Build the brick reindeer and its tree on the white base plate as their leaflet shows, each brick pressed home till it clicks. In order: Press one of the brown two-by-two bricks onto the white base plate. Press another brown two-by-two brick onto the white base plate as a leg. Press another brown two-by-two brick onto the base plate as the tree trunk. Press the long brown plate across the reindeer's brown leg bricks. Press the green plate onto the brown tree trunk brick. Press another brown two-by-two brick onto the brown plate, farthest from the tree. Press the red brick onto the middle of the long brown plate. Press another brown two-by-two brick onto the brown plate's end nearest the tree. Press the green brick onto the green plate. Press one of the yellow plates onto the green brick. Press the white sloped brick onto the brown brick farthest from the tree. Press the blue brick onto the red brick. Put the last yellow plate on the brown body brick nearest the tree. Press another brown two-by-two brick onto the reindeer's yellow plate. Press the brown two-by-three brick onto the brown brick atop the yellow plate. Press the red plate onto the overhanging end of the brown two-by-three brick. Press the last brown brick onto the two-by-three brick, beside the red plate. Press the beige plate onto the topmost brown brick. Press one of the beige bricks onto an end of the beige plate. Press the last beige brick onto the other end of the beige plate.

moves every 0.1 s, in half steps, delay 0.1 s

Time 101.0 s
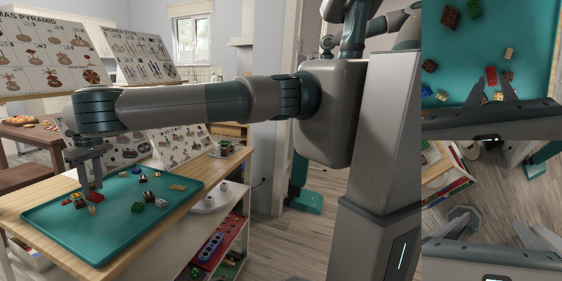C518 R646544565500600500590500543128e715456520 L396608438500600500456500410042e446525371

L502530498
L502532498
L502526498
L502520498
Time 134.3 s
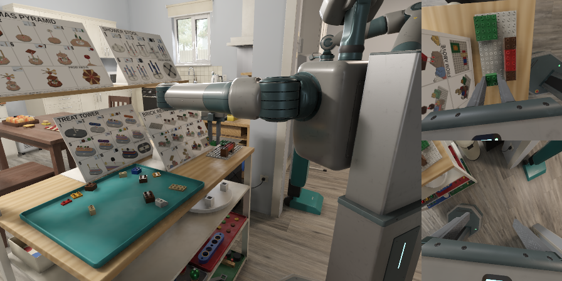C518 R646544566500600500590500543128e715457519 L506602553500600499591499458031e465529480

L561496624504508501500e613498599
L555498612e612498588
L547502594502504500500e604504574
L534512569502504500500e583508553
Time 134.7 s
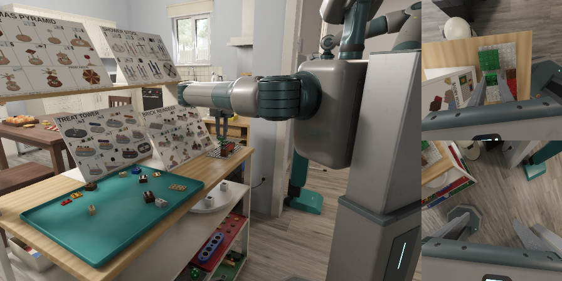C518 R646544566500600500590500543128e715457519 L516601574500600499589499455031e482529496

L518522541
L506526518
hold
L498508498502500500500
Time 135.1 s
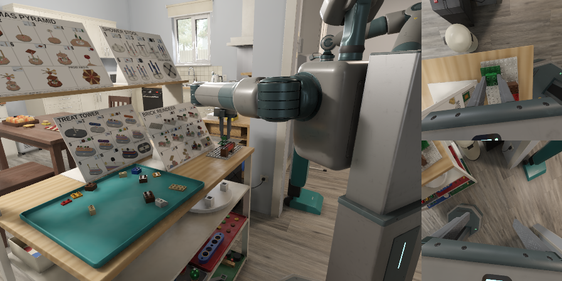C518 R647545566500600500590500543128e715457519 L521604583500600499588500453031e492530503

hold
hold
hold
hold
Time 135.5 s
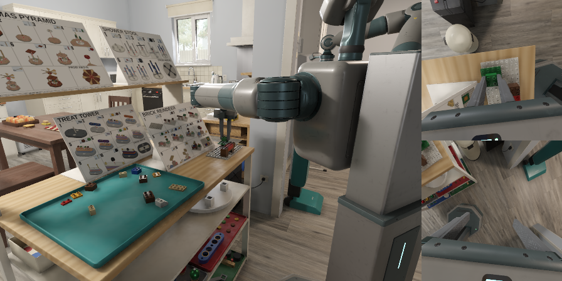C518 R646544566500600500590500543128e715457519 L521606583500600500588500453031e492531503

hold
L497498495
hold
hold
L499498496
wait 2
L499500496
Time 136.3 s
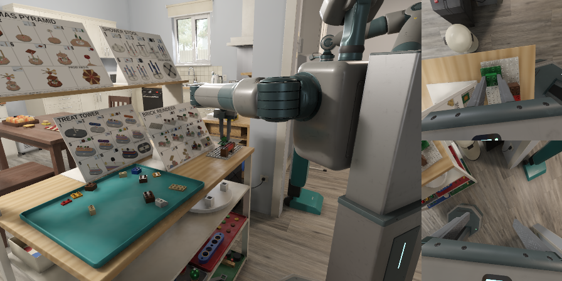C518 R646544566500600500590500543128e715457519 L520606583500600500588500453031e492531503

L499504496
L499506496
L499506496
L498506498
L498508498
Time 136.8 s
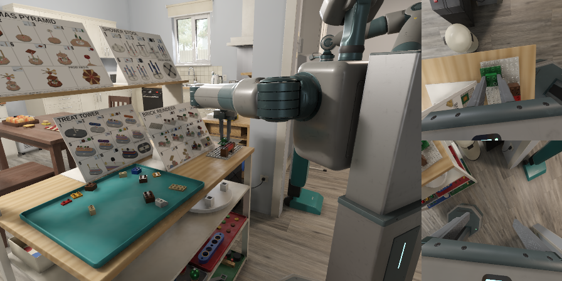C518 R646544566500600500590500543128e715457519 L520607583500600500588500453031e492532502

L498512498
L498516498
L498522498
L498526498
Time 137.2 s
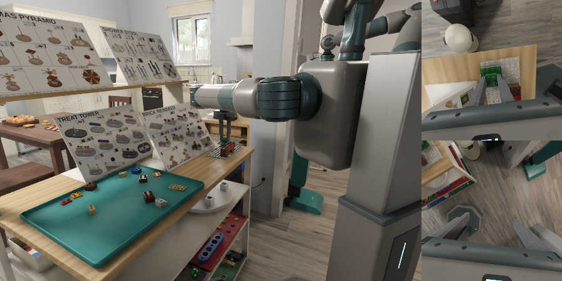C518 R646544565500600500590500543128e715457519 L520607583500600500588500453031e492532502

L498528498
L499526496
L499508496
L499500496
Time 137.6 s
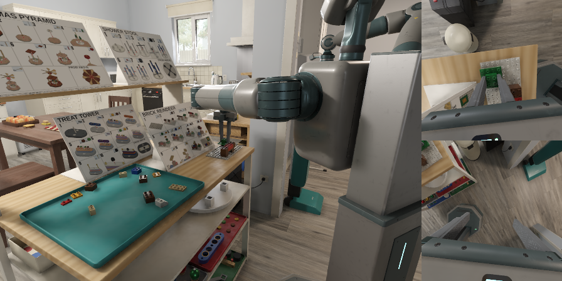C518 R647544565500600500590500543128e715457519 L520608583500600500588500453031e492533503

L499496496
L499494496
hold
hold
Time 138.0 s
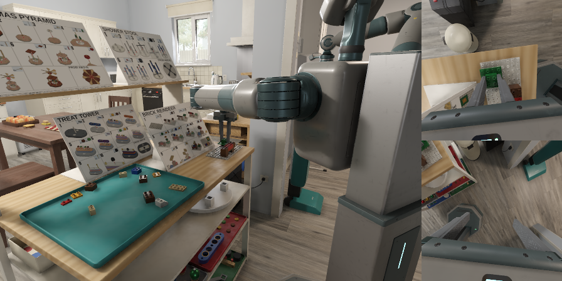C518 R646545566500600500590500543128e715457519 L520608583500600500588500453031e492533502

hold
hold
hold
L501494496
hold
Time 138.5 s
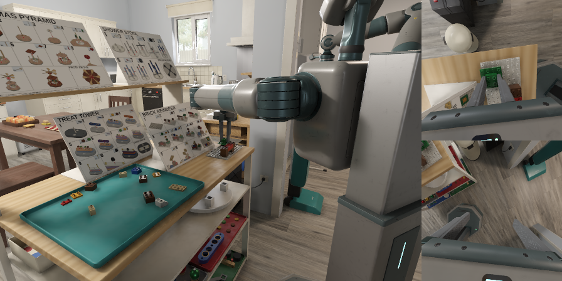C518 R646544566500600500590500543128e715457519 L520608583500600500588500453031e492533502

hold
hold
hold
L498498498500498500511
hold
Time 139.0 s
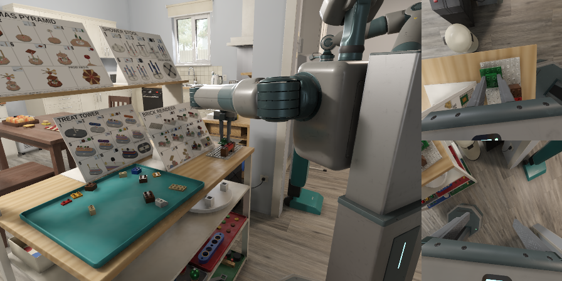C518 R646544566500600500590500543128e715457519 L521608583500600500588500453031e491533502

hold
hold
L499486496
L499464496
L491442484
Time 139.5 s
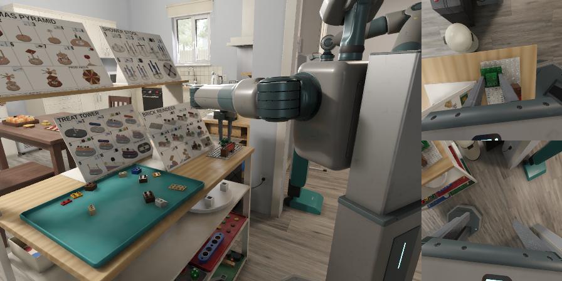C518 R646545566500600500590500543128e715457519 L520607583500600500589500454042e492533502

L476434462500494500500
L455444433500488500500e427468451
L435468406500480500500e403482429
L422486389500476498500e392488415
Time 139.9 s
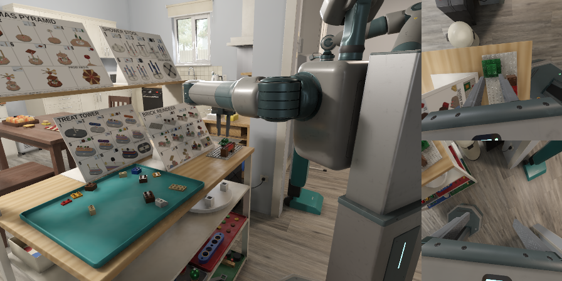C518 R646544566500600500590500543128e715457519 L516598577499600500590501457042e486528499

L416502379498474498500
L415504377498472498500
L415506375498472500500
L415506375498472500500
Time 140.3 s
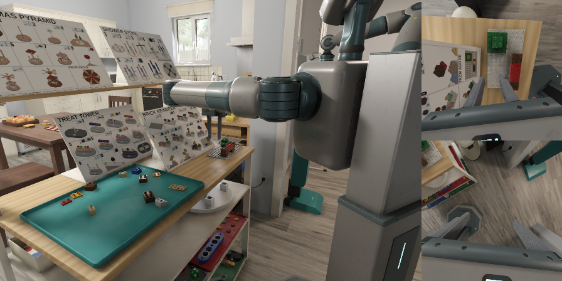C518 R646544566500600500590500543128e715457519 L503597558500600501596501471042e468526483

L413506372498472500500
L413506374498472498500e424504379
L413506374498472498500e433500379
L415506375498472500500e438498372
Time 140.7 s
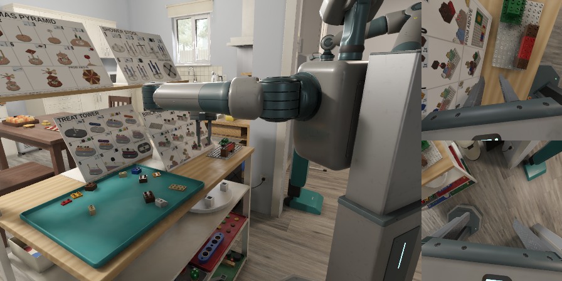C518 R646544566500600500590500543128e716457519 L490598539500600501599501486042e453528464

L415506375498472500500e446500371
L415504377498472500500
L412504378498472500500
L409504382498472500500
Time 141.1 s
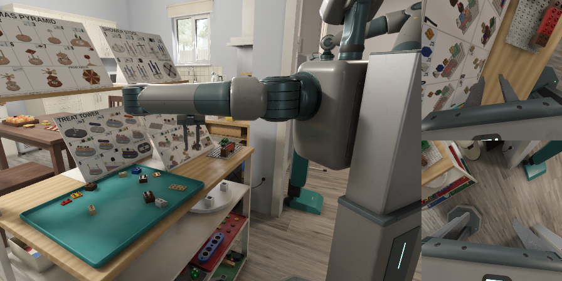C518 R646544565500600500590500543128e715457519 L476599519500600501600500501042e444527443

L404504387498472500500
L399506390498472500500
L394506395498472500500
L391504400500472500500e495492384
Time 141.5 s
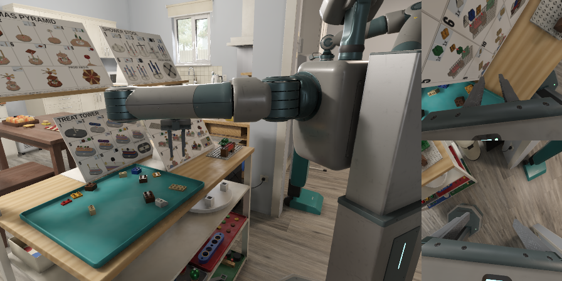C518 R646544565500600500590500543128e715457519 L460600501500600500599500517042e439528421

L385504407500472500500
L382504411500472500500
L379504416500472502500
L377504418500472502500
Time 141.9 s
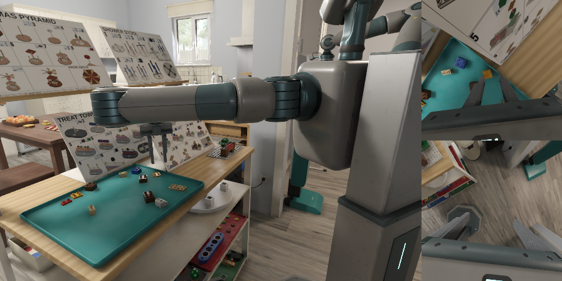C518 R646544565500600500590500543128e715457519 L442601486501600500595499532042e439527403

L376504420500472502500
L377504418500472502500
L377504418500472502500
L376502420500472502500
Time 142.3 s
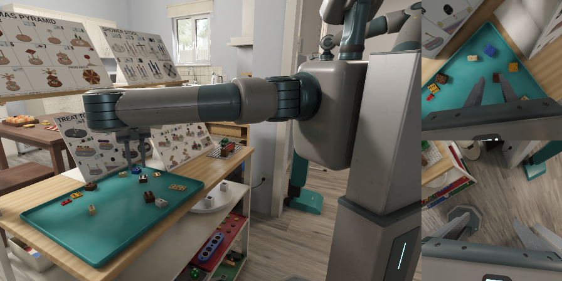C518 R646544565500600500590500543128e715457519 L422603473500600500589499546042e440527392

L376502420500472502500
L376504420500472502500
L376504420500472502500
L378504422500474502500
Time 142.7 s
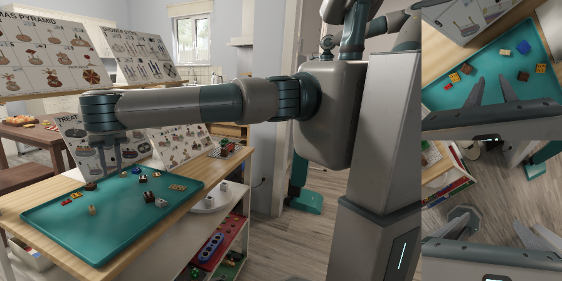C518 R646544565500600500590500543128e715457519 L402603461501600500580499560042e442527386

L384502423500474502500e495498511
L397502430500476502500e494496519
L409502439500480502500
L430506454500484502500
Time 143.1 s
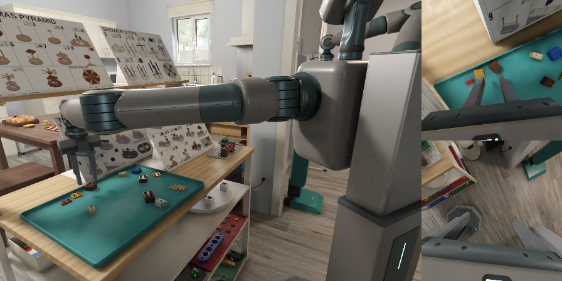C518 R646544565500600500590500543128e715457519 L382605447501600500570499571042e441527388

L455516472
L477520485
hold
hold
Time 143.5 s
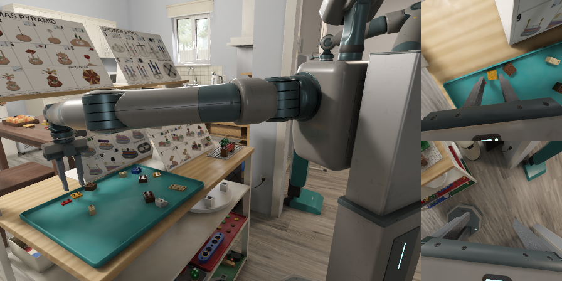C518 R646544565500600500590500543128e715457519 L375607444501600500567499574042e441528390

L502498500500500502500
hold
hold
hold
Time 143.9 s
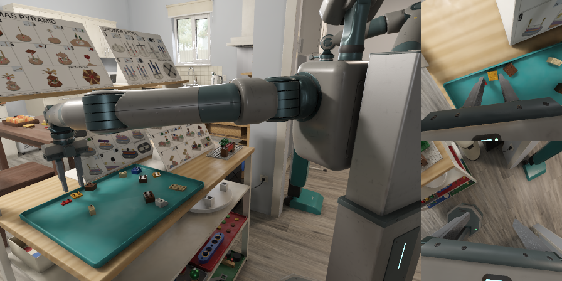C518 R646544565500600500590500543128e715457519 L375608444500600500567500574042e441528390

hold
L504498501
L505498503
hold
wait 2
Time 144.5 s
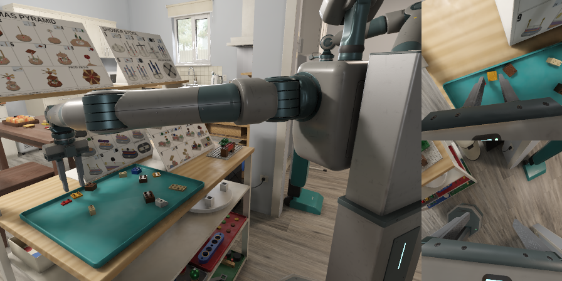C518 R646544565500600500590500543128e715457519 L376608444500600500567500574042e441528390

L504500501500500500496
L504506501
L504514501
L502522500
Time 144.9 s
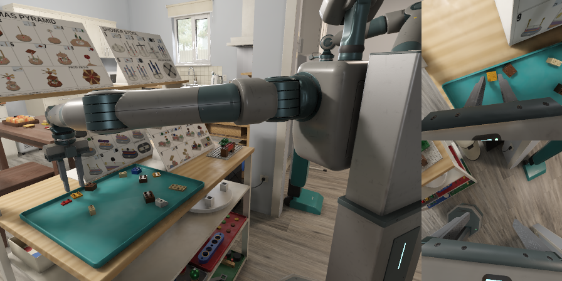C518 R646544565500600500590500543128e715457519 L376608445500600500567500574038e441528390

L502526498
L502528498
L502524498
L502520498
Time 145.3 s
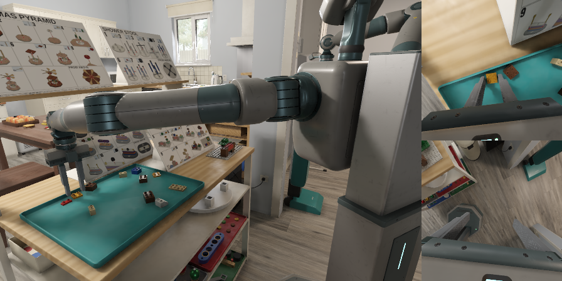C518 R646544565500600500590500543128e715457519 L376613445500600500567500574038e441529391

hold
L502504498
hold
hold
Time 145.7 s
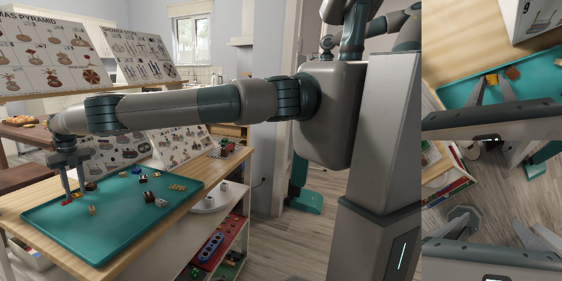C518 R646544565500600500590500543128e715457519 L376615445500600500567500574038e440530392

hold
L502496500500500500497
hold
L502496498500500500497
hold
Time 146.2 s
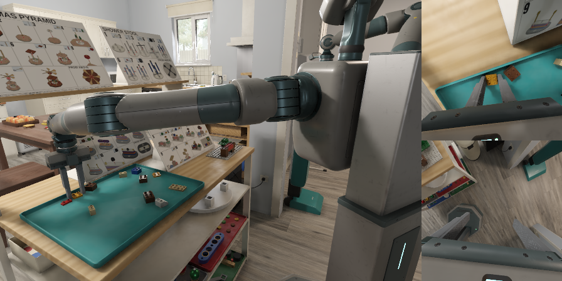C518 R646544565500600500590500543128e715457519 L376615445500600500567500574032e440530392

L502498498500500500497
hold
L502484500
L504462499
L517442508
L542434522
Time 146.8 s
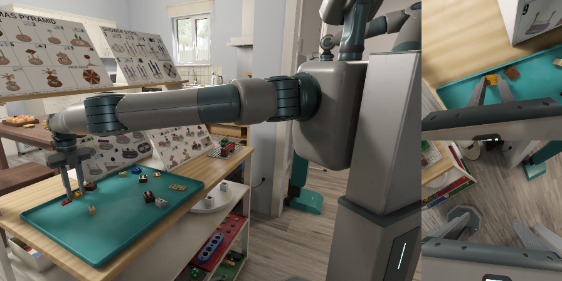C518 R646544565500600500590500543128e715457519 L376614445500600500567500574032e440530392

L572442545500498500500
L599462561500496500500
L616478570500494500500
L624488577
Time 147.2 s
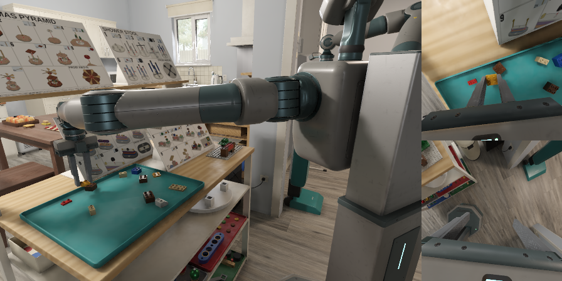C518 R646544565500600500590500543128e715457519 L385605450500600500566500575032e441527387

L628492577500494498500
L628492577e495494513
L628492577500494498500
L630492580
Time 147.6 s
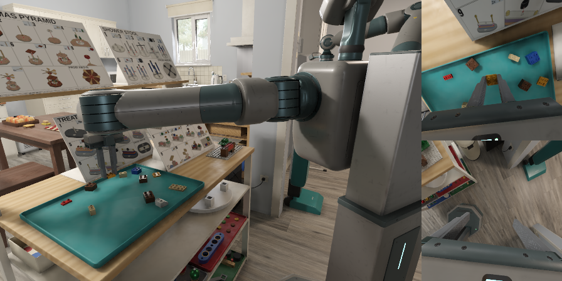C518 R646544565500600500590500543128e715457519 L404604463499600500564501577032e441527386

L630492580500494498500
L630494580
L628494577500494498500
L628494577e491500570
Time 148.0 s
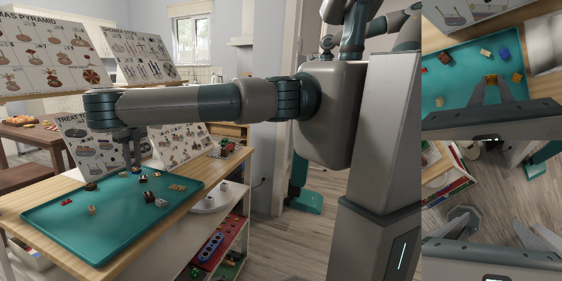C518 R646544565500600500590500543128e715457519 L424603475499600500562501579032e440527392

L628492579500494498500
L626492581
L622492586500494498500
L618492589
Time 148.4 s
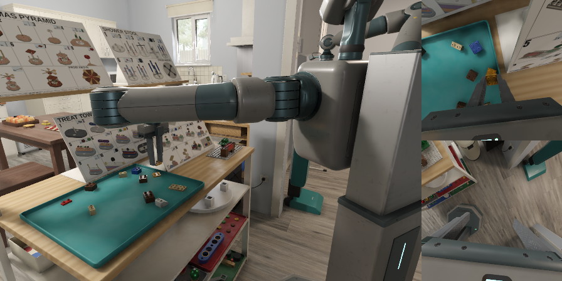C518 R646544565500600500590500543128e715457519 L444602488499600500559501580032e439527404

L614492597500494498500e506504620
L609492600e513502628
L604492605502494500500e520500633
L599492610502494500500e527498637
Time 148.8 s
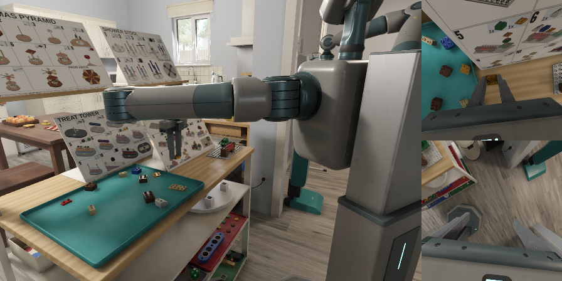C518 R646544565500600500590500543128e715457519 L462601504500600499557500582032e439528422

L594492613
L591492616500496500500
L589492618500496500500
L586492619502494500500
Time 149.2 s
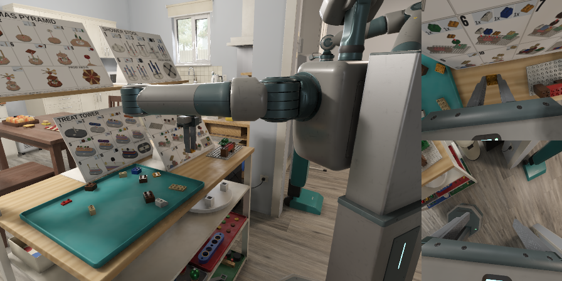C518 R646544565500600500590500543128e715457519 L477600522500600499555501584032e444528444

L586492619502494498500
L586492619502494498500e571500624
L586492619e581496626
L586492619502496500500
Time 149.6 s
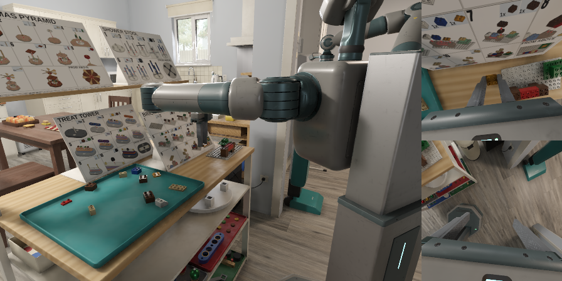C518 R646544566500600500590500543128e715457519 L491599541500600499552501586032e454528465

L586492619502496500500
L584492619502494500500
L583492615502494500500
L580494610
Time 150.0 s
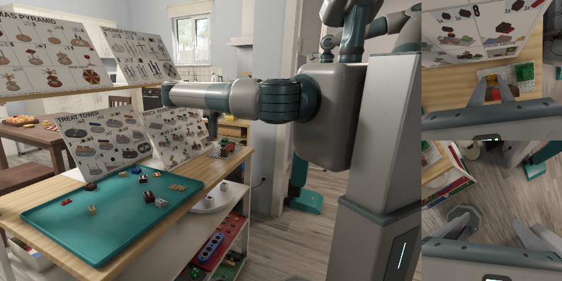C518 R646544566500600500590500543128e715458519 L505598561500600499550501587032e469528484

L572496600504496501500e610496588
L561502585
L544510563504496501500
L525524536
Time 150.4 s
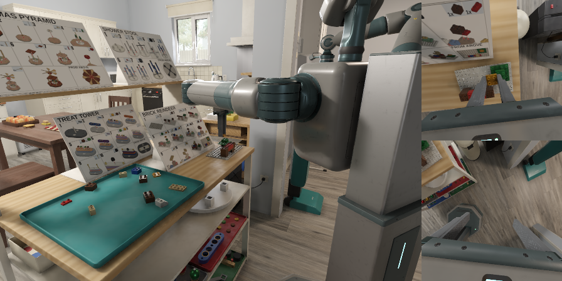C518 R646544566500600500590500543128e715457519 L517598578500600499547501588032e486527499

L509526514
L502518502502500500500
hold
hold
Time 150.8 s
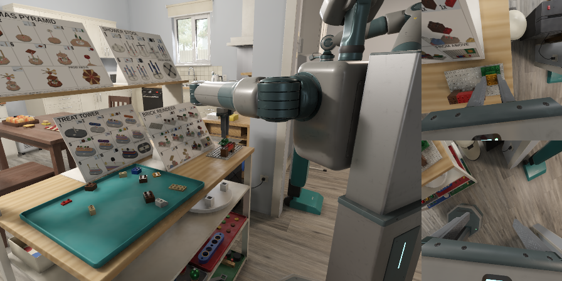C518 R646545566500600500590500543128e715457519 L520601583500600500546500589032e492529503

hold
hold
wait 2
L497500495
L495500495
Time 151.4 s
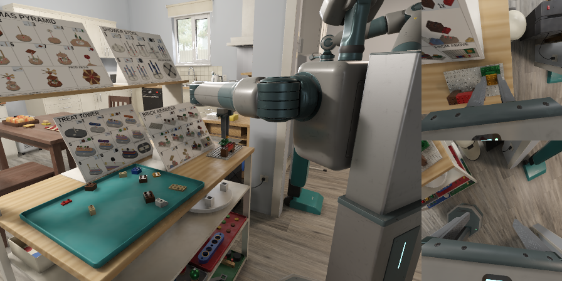C518 R646544566500600500590500543128e715457519 L520602583500600500547500588032e492529502

hold
hold
L497498495
hold
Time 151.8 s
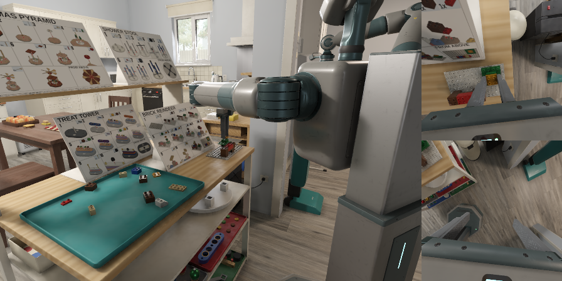C518 R646544566500600500590500543128e715457519 L520602583500600500547500588032e491530502

hold
L499498496500500500490
L500500498500500500490
L500504498500500500490
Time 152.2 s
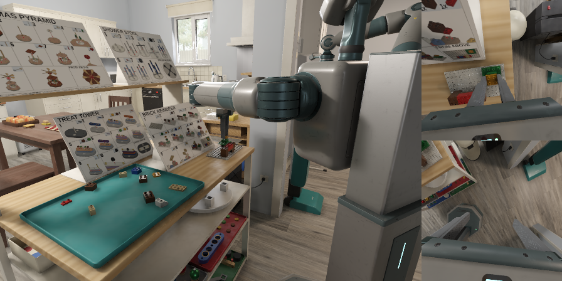C518 R646544566500600500590500543128e715457519 L520602583500600500547500588031e491530502

L500506498
L499506496
L499506496
L499508496
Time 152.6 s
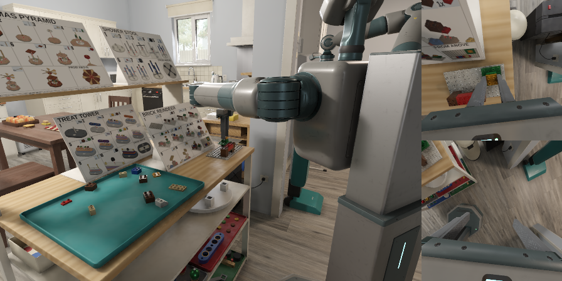C518 R646545566500600500590500543128e715457519 L520603583500600500547500588031e491530502

L498512498
L498518498
L498524498
L498530498
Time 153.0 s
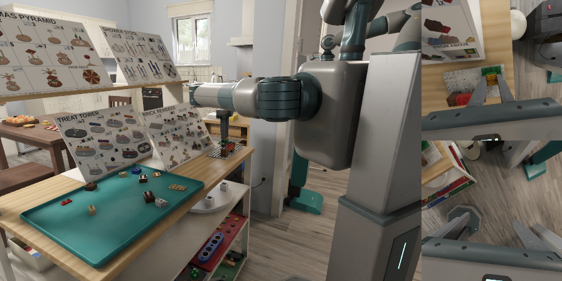C518 R647544565500600500590500543128e715457519 L520603583500600501547499588031e491531502

hold
hold
L498510498
L498502498
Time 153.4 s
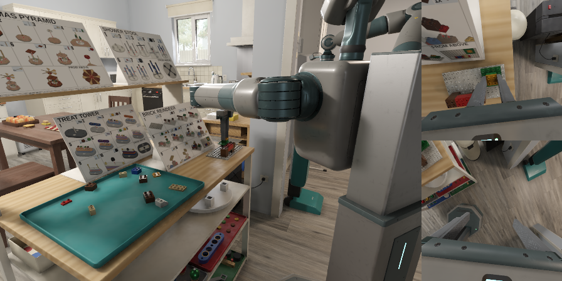C518 R647544565500600500590500543128e715457519 L520605583500600500547500588031e491532502

L498498498
L498496498
hold
hold
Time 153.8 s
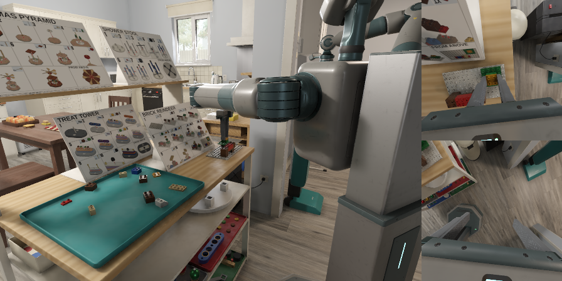C518 R646545566500600500590500543128e715457519 L520605583500600500547500588031e491532502

hold
hold
L501494496
hold
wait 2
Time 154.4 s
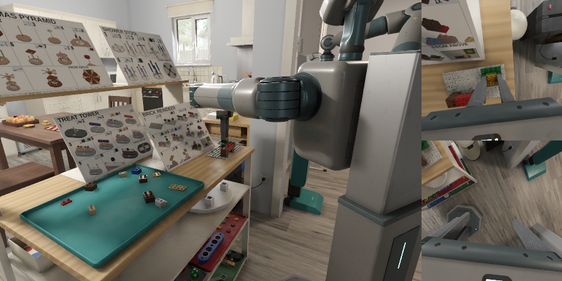C518 R646544566500600500590500543128e715457519 L520604583500600500547500588031e491531502

hold
L499496496500500500511
hold
hold
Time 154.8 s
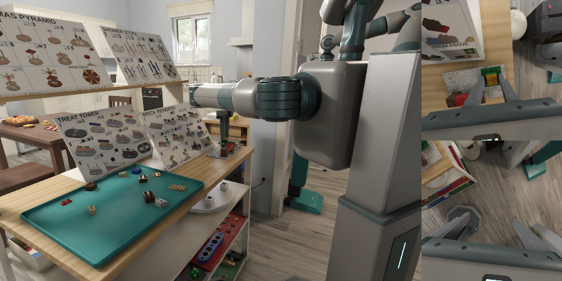C518 R646544566500600500590500543128e715457519 L520604583500600500547500588042e491531502

hold
L498488498
L500466498
L492452480500494500500
L479454446500488500500e448474468
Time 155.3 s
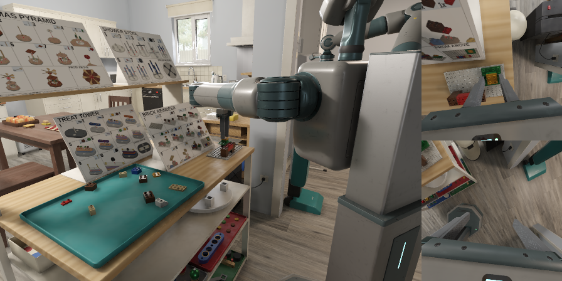C518 R646545566500600500590500543128e715457519 L520601583500600500547500588042e491530502

Re497500505 L464470410500480500500e414482442
L452486383500474500500e394490421
Re496496507 L447498370498468498500
L446506363498466498500
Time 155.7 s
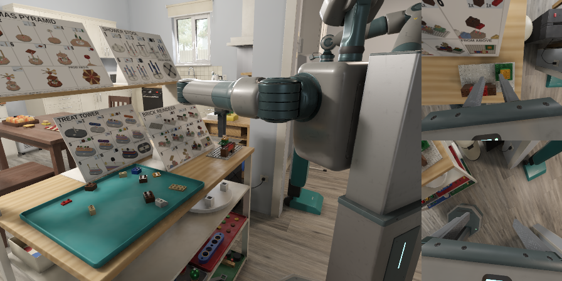C518 R646544566500600500590500543128e715458519 L515597570499600501537499593042e479527494

L446506363498466498500
L447508361498466500500
L447508361498466500500
L447506361498466500500
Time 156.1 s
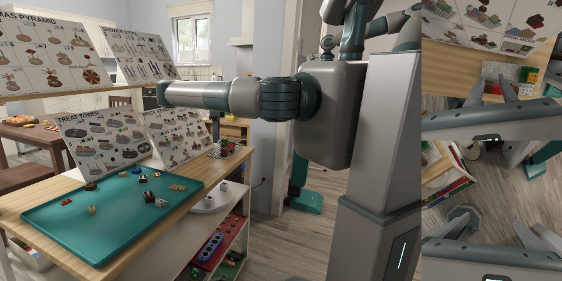C518 R646545566500600499590500543128e716457519 L506598548499600501519499598042e463527478

L447508361498466498500
L444508363498464498500
L446508363498464498500
L446506363498464500500
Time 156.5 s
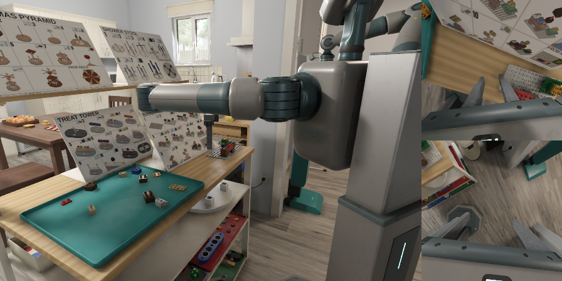C518 R646544565500600500590500543128e716457519 L497599527500600501500499600042e450528459

L447506361498466500500
L447506361498466500500
L446508363498466500500
L446508363498466500500e475492355
